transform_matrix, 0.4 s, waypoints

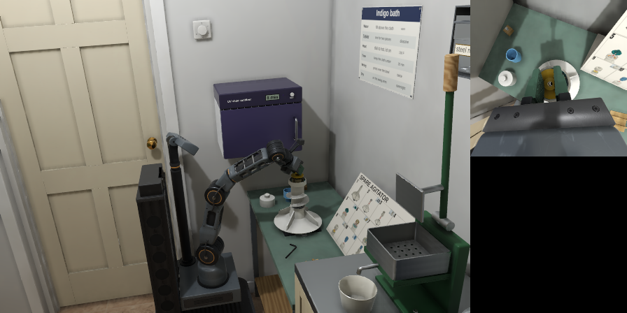R 477 -57 276, 61 40 -69, 55 -83 1, 20. Base. Camera 8 -1577 963, 12 93 -36, 99 -15 -6
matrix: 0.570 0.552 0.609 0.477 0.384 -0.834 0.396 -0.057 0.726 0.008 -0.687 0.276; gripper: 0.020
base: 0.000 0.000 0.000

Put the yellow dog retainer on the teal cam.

matrix: 0.570 0.552 0.608 0.478 0.384 -0.834 0.396 -0.058 0.726 0.008 -0.687 0.268; gripper: 0.012
